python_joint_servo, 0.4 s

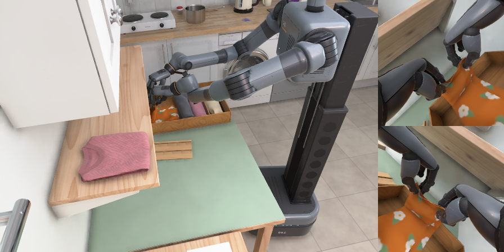R joints 32 25 -28 78 41 -33 -4, 733 -111 949, 35 23 -91, 78 46 42, 0, tips 18 42 121, 24 58 124, 6 58 123, -14 43 57. L joints 71 30 -100 75 2 -46 113, 714 -24 949, 41 -8 -91, -90 11 -42, 0, tips 17 -41 122, 24 -57 124, 6 -56 123, -14 -43 56. Torso joints 748. Base. Camera 509 1063 1699, 3 -77 -64, -100 -1 -5
right.servo_j([0.550, 0.429, -0.490, 1.365, 0.708, -0.583, -0.069])
right.gripper.move(0.000)
right.move_thumb(0.018, 0.042, 0.121)
right.move_index(0.024, 0.058, 0.124)
right.move_middle(0.006, 0.058, 0.123)
right.move_ring(-0.014, 0.043, 0.057)
left.servo_j([1.246, 0.523, -1.748, 1.304, 0.039, -0.804, 1.965])
left.gripper.move(0.000)
left.move_thumb(0.017, -0.041, 0.122)
left.move_index(0.024, -0.057, 0.124)
left.move_middle(0.006, -0.056, 0.123)
left.move_ring(-0.014, -0.043, 0.056)
torso.move(0.748)
base.move(0.000, 0.000, 0.000)

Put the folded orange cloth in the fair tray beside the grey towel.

right.servo_j([0.514, 0.434, -0.501, 1.378, 0.707, -0.581, -0.076])
right.move_thumb(0.019, 0.050, 0.118)
right.move_index(0.024, 0.051, 0.122)
right.move_middle(0.006, 0.054, 0.121)
right.move_ring(-0.013, 0.043, 0.057)
left.servo_j([1.230, 0.511, -1.775, 1.310, 0.031, -0.808, 1.990])
left.move_thumb(0.018, -0.051, 0.118)
left.move_index(0.024, -0.051, 0.122)
left.move_middle(0.006, -0.052, 0.122)
left.move_ring(-0.013, -0.043, 0.056)
